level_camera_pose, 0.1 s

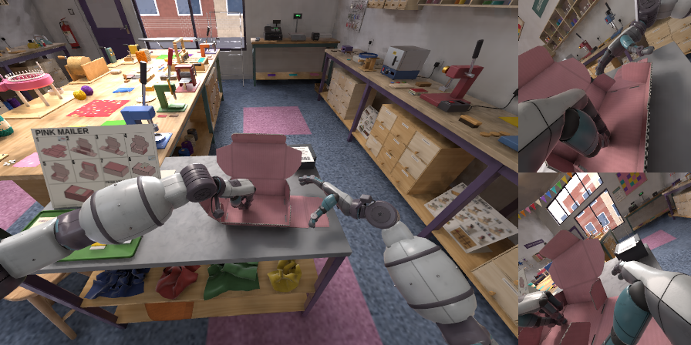R 158 552 459, -91 42 0, 0 1 100, 119, tips 21 -45 130, 30 160 130, 6 160 131. L -54 582 462, 5 99 14, -79 12 -60, 0, tips 18 -53 151, 25 -64 155, 9 -55 79. Base. Head 0 42. Camera 605, 0 67 75, 100 0 0
R539638365409542500500501600119t500500500i500500500m500500500 L486646365505599514421512440000t500500500i500500500m500500500 B500500500 E500500

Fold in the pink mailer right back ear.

R534643368409542491491501600119i500499500 L487652366506599513421512440000t508471487i507533483
